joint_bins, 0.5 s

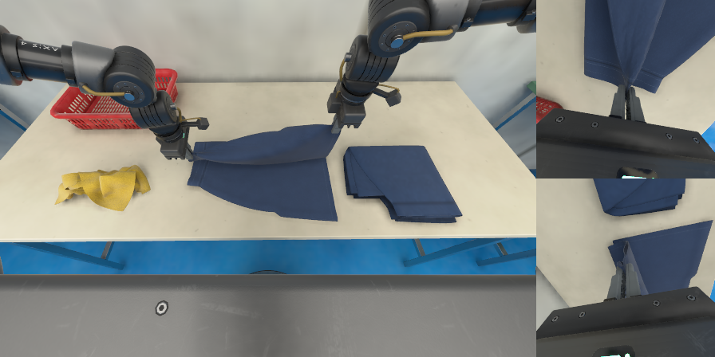R joints 114 26 -113 109 -70 6 82, 541 -188 987, 18 0 -98, -98 0 -18, 4. L joints 107 33 -122 114 -61 -7 -102, 522 249 891, 20 0 -98, -98 -1 -20, 5. Torso joints 710. Base. Head 0 58. Camera 120 0 1391, 53 0 -85, 0 -100 0

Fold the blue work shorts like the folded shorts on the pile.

119 133 128 184 127 86 175 13 122 132 124 155 131 77 146 0 128 128 128 128 128 128
